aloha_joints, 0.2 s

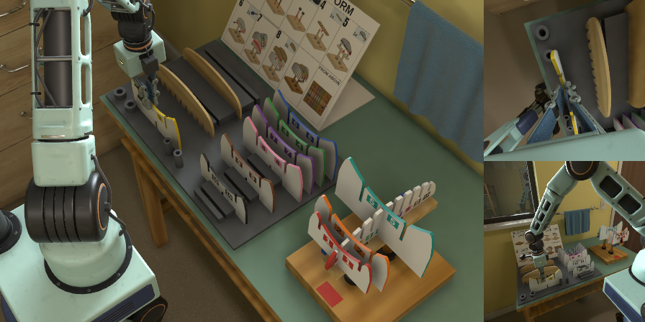R joints -54 42 -7 102 7 36 133, 363 376 94, 1 0 -100, 100 0 1, 5. Torso joints 377. Base. Camera -65 -584 1195, 36 49 -80, 80 -60 -1
[-0.944, 0.739, -0.123, 1.774, 0.130, 0.634, 2.319, 0.04, 0.377, 0.000, 0.000, 0.000]

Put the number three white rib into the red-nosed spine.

[-0.945, 0.711, -0.128, 1.780, 0.127, 0.657, 2.318, 0.00, 0.377, 0.000, 0.000, 0.000]
